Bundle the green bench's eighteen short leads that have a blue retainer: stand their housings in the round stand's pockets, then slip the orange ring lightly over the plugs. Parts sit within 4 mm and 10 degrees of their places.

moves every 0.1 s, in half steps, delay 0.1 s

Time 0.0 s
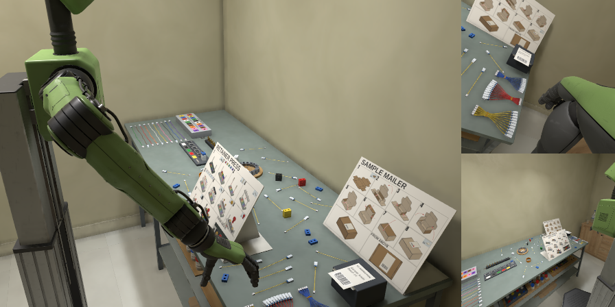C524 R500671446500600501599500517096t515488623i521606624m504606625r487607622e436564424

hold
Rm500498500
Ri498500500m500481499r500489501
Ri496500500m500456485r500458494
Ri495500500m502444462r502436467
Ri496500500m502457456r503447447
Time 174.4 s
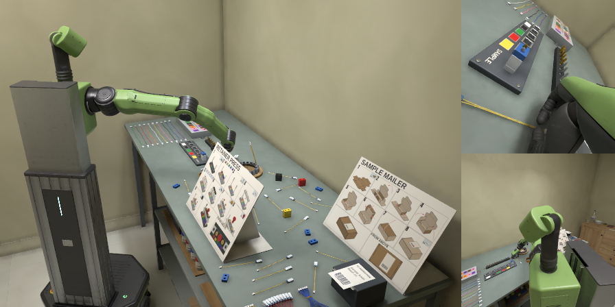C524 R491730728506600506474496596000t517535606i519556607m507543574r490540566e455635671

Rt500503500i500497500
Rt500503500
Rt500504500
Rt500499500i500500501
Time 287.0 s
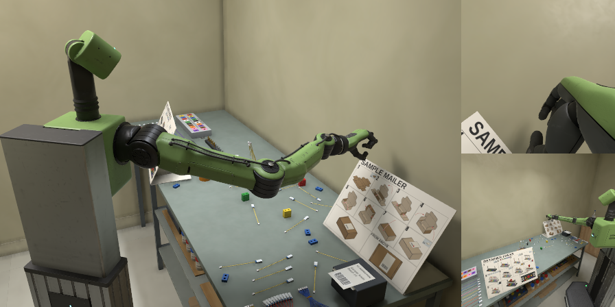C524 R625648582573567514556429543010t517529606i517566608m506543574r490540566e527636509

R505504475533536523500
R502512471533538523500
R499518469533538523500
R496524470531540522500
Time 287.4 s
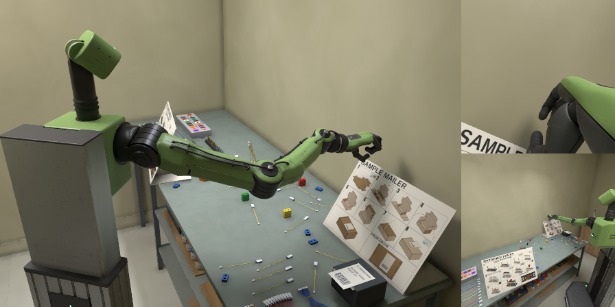C524 R626650577564576514575435507010t517529606i517566608m506543574r490540566e526639514

R495530468531540522500
R491536467529542521500
R488540468529542523500
R485544469527542522500
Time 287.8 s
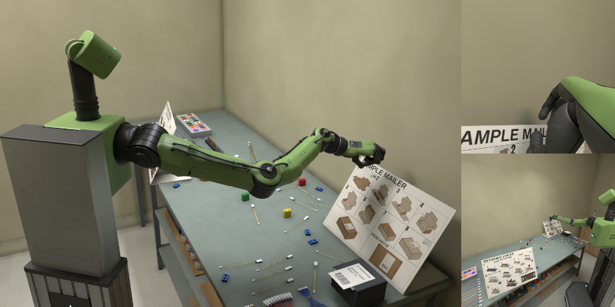C524 R625655571556581515582448474010t517529606i517566608m506543574r490540566e526641518

R481548469525544521500
R476552469524546523500
R473554471522546522500
R467558473521546521500
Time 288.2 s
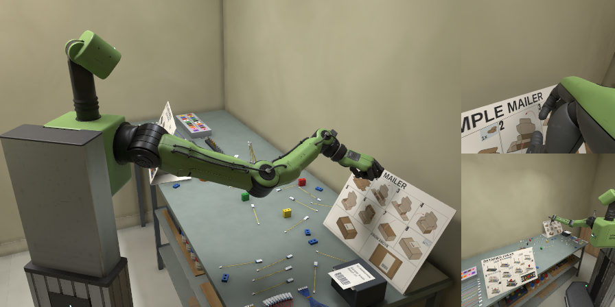C524 R621667564546587515572473436010t517529606i517566608m506543574r490540566e525643524

R463562472518548521500
R458564472515550522500
R453564474513550521500
R447564475509550521500
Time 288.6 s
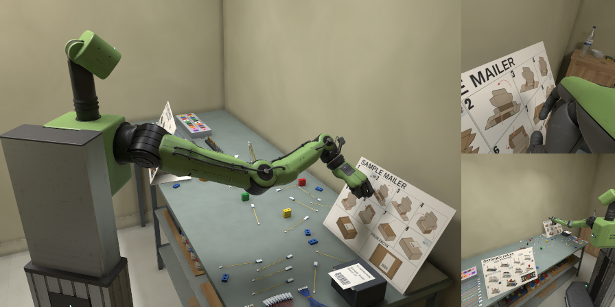C524 R613680558537592513547493412010t517529606i517566608m506543574r490540566e523645530

R440566476506550522500
R435566477503552523500
R428564481499552522500
R421562481495550522500
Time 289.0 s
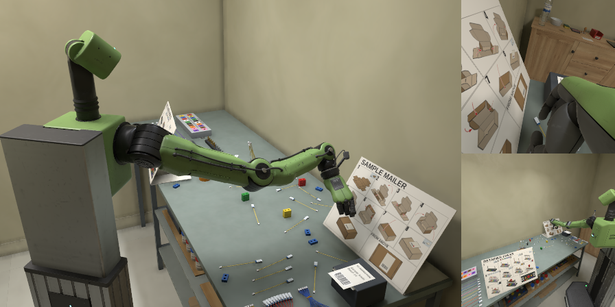C524 R601695553526596506511503401010t517529606i517566608m506543574r490540566e521646537

R417558481491550520500
R416552483488546521500
R423542487488538518500
R437530490488530514500
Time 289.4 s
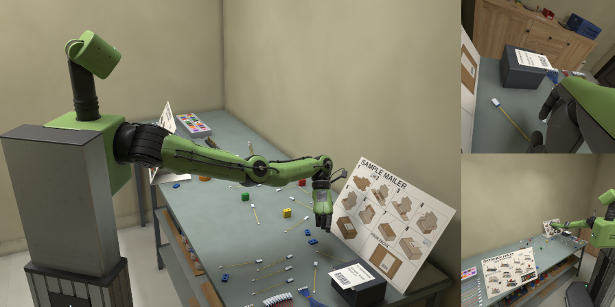C524 R583707548511599494475497403010t517529606i517566608m506543574r490540566e519647544

R463516493493518508500
R486504497498506503500
hold
hold
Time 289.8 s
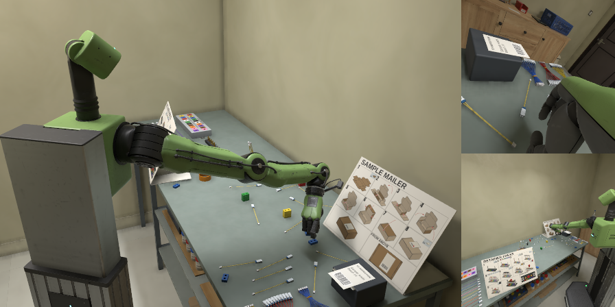C524 R574712547503599487462489408010t517529606i517566608m506543574r490540566e518646548

R514518492499496490500
R526538487500492479500
R527554485501490478500
R520558488502488480500
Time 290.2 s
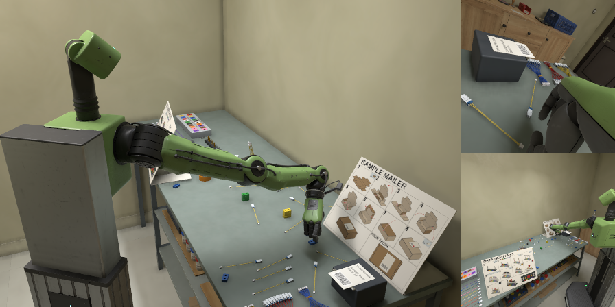C524 R576714546508599487463491408010t517529606i517566608m506543574r490540566e517649546

R510554494501486487500
R503544499502488492500
R500530500502492497500
R500522500501494498500
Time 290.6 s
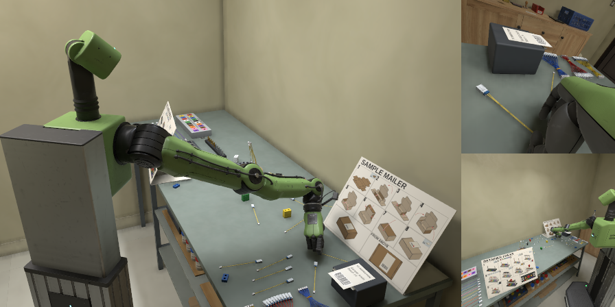C524 R580727544521597489471496404010t517529606i517566608m506543574r490540566e515655545

R500516500501496498500
R500512500501496498500
hold
R498506499t500499501i500499500
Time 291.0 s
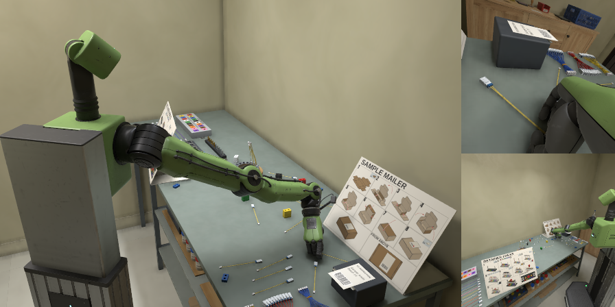C524 R580730544523597491475497403010t517530606i517566608m506543574r490540566e514656544

hold
Rt500498502i500499500
Rt500503502i500496500
R501502498t500504501i500495500
R501500498i501495500
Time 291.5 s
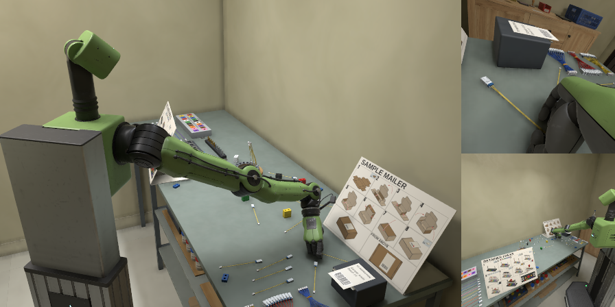C524 R580730544524597492475498403007t517531606i518563608m506543574r490540566e514656544

Ri501495500
Ri500495500
Rt500502501i500495500
Ri500495500
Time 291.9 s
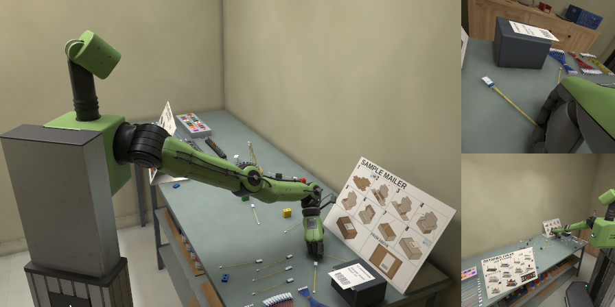C524 R580730544523597492475497403001t517534606i518557608m506543574r490540566e514656544

Rt500503500i501495499
Rt500503500i501496499
Rt500503500
Rt500503500
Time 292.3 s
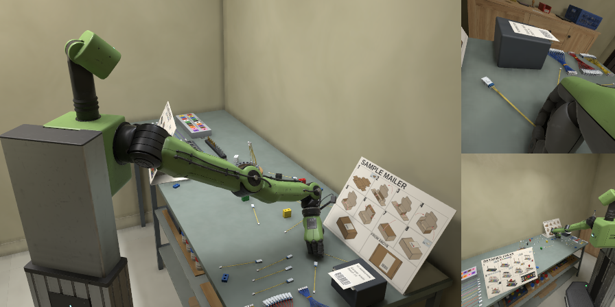C524 R580730544523597491475497403000t518537606i519552608m507543574r490540566e514656544

Rt500504500i500499500
hold
Rt500504500
Rt500500499
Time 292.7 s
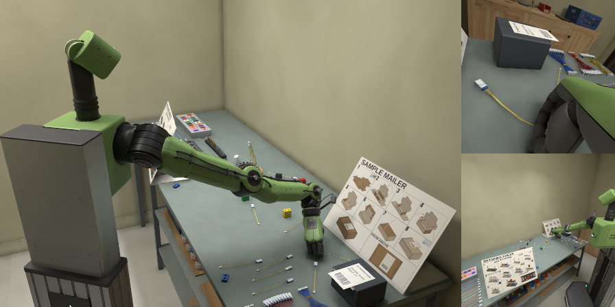C524 R580730544523597491475497403000t518540606i519552608m507543574r490540566e514656544

Ri500498499m500500498r500500498
hold
R500500500m500500497r500500497
hold
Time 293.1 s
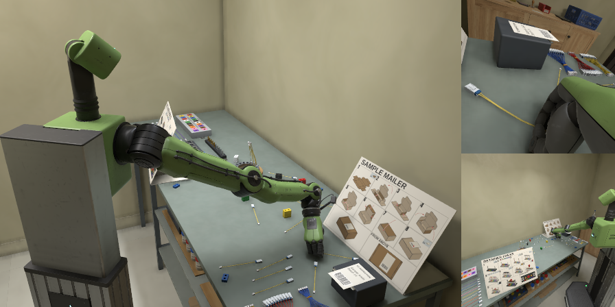C524 R580730544523597491475497403000t518539606i519551608m507543572r490540564e514656544

R500496500500502500500
R500488500500504500500
R500480500499506502500
R499478502499506502500
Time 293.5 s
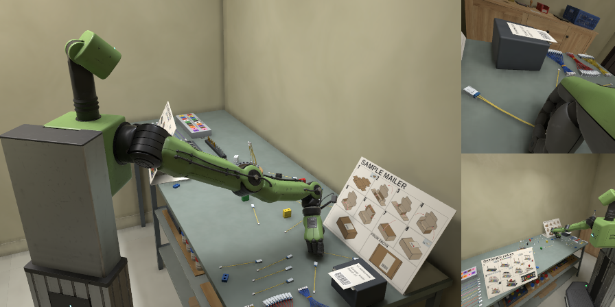C524 R580728544523597490473497404000t518539606i519551608m507543571r490540563e514656544

R499472502499506502500
R502460501498510503500
R502442501497514505500
R500424500497518505500
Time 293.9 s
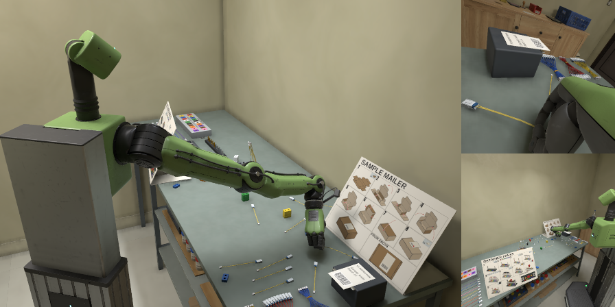C524 R580721544520597488467495406000t518539606i519551608m507543571r490540563e516653545

R508410498500516504500
R523398492503514502500
R538394485506506497500
R557396479509496489500
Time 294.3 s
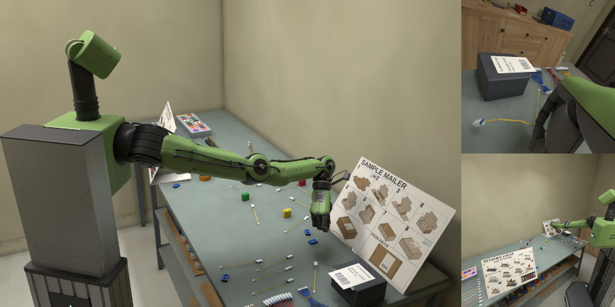C524 R584701543517598487457496410000t518539606i519551608m507543571r490540563e520645543

R566396475511488485500
R566394475510484483500
R561390477508480482500
R556388478506476481500
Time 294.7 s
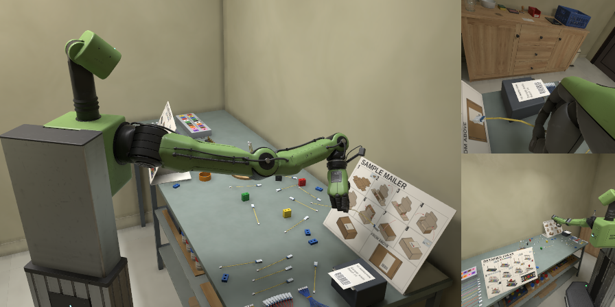C524 R598679538528596497466507406000t518539606i519551608m507543571r490540563e525637536

R551384483505472482500
R544382490504468481500
R538378498501462482500
R531378506498456483500
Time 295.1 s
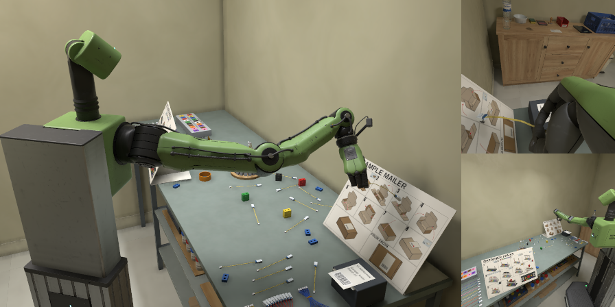C524 R609653536540591508489513402000t518539606i519551608m507543571r490540563e528629528

R521384516493452484500
R512396527490448485500
R506410538486448488500
R500424546484448489500
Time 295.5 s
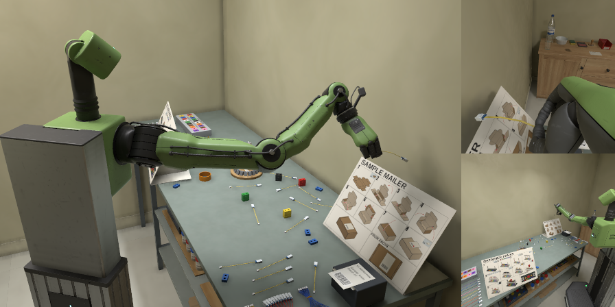C524 R613632539545588517521508403000t518539606i519551608m507543571r490540563e529624523

R494438552481448489500
R490450559480448491500
R487458564477450492500
R484466569477450492500
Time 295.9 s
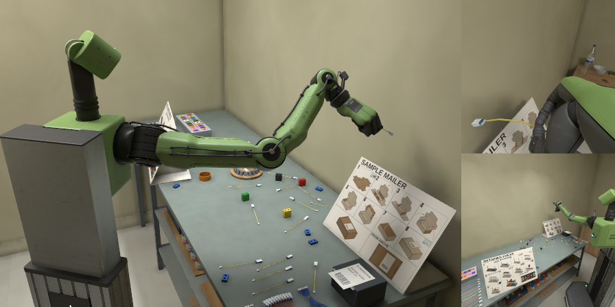C524 R611617551543587522560491420000t518539606i519551608m507543571r490540563e529623524

R482474573474450493500
R479478575473450492500
R477484579473452492500
R476488580474454490500
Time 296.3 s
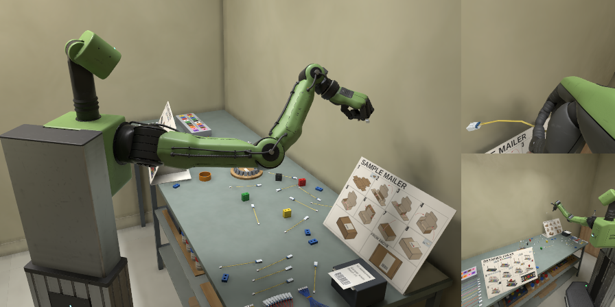C524 R608612565541589521581476446000t518539606i519551608m507543571r490540563e529625529

R473492581472454489500
R469496584471454491500
R467498587470454488500
R466502589471454486500
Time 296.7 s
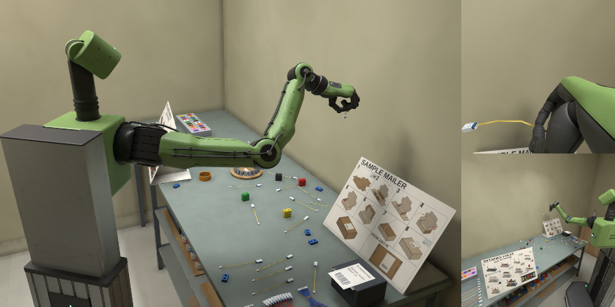C524 R601611584541590515591460488000t518539606i519551608m507543571r490540563e527629536

R462504589469456485500
R459506590469456485500
R458510591470456483500
R456512592470456481500
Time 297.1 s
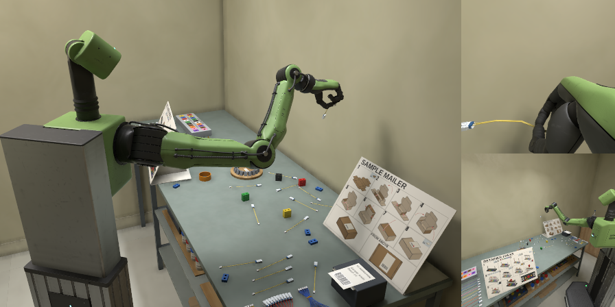C524 R593612602547588509583452528000t518539606i519551608m507543571r490540563e523633546

R452516590470458479500
R449518591471458479500
R448520593471458479500
R446522593471458477500
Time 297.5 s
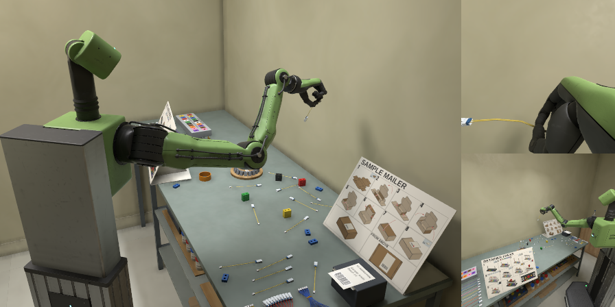C524 R583615621558581507562451562000t518539606i519551608m507543571r490540563e517638555

R442524591471460475500
R439528589472460473500
R434532589473460471500
R432536588474460469500
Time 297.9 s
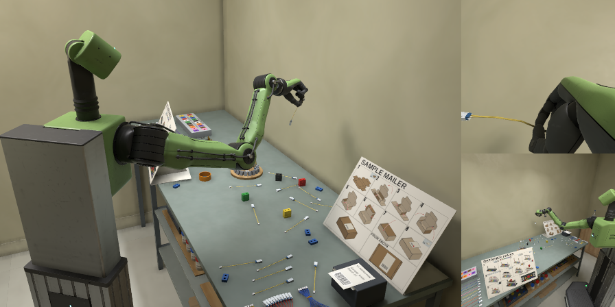C524 R573619638569572509535457583000t518539606i519551608m507543571r490540563e509643565

R431540587474462469500
R427542585475462468500
R425546582475462468500
R423552581476464466500
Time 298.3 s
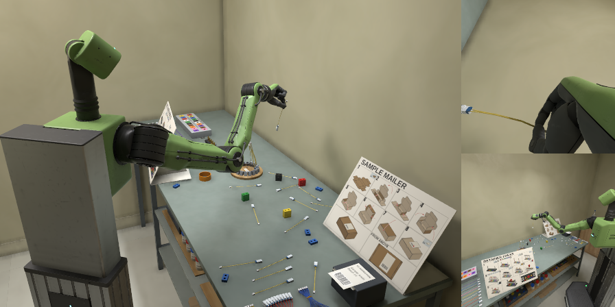C524 R557628659581555519496473596000t518539606i519551608m507543571r490540563e499650573

R420558577477464464500
R419564572477464464500
R417570566478466462500
R419574560478468462500
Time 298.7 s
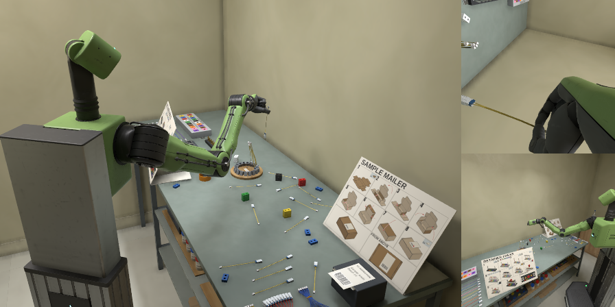C524 R543639673587540531470493595000t518539606i519551608m507543571r490540563e487656578

R426572550480472466500
R437560538484476471500
R457542524490484481500
R481520510
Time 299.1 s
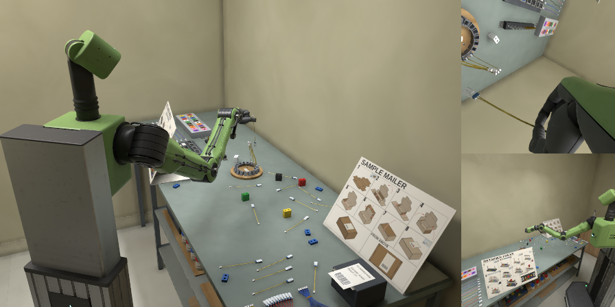C524 R526654685586522546450518585000t518539606i519551608m507543571r490540563e477662580

hold
R498500499500500500500
hold
hold
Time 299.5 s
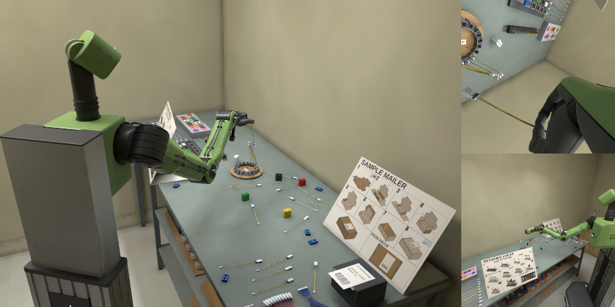C524 R525655686586521547449519584000t518539606i519551608m507543571r490540563e475664580

R499502502
R500514500e501514503
R500530500e501530503
R500544500e500542500
